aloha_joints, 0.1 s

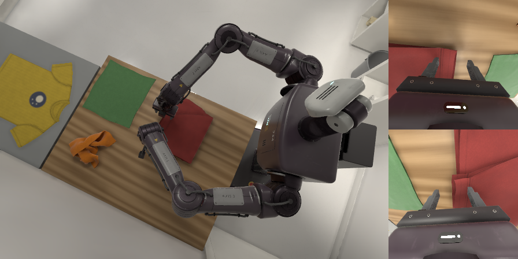R joints 103 8 -127 76 -50 14 80, 588 -29 903, 16 10 -98, -98 15 -14, 70. L joints 98 18 -119 71 -59 12 44, 610 106 904, 13 -8 -99, 97 -19 14, 70. Torso joints 753. Base. Camera 368 223 2011, 5 -19 -98, -97 -26 0
[1.713, 0.314, -2.076, 1.234, -1.031, 0.209, 0.776, 0.63, 1.801, 0.147, -2.209, 1.319, -0.874, 0.242, 1.389, 0.63, 0.753, 0.000, 0.000, 0.000]

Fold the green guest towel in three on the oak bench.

[1.783, 0.345, -2.068, 1.299, -1.068, 0.235, 0.711, 0.61, 1.886, 0.169, -2.209, 1.394, -0.893, 0.271, 1.319, 0.61, 0.753, 0.000, 0.000, 0.000]
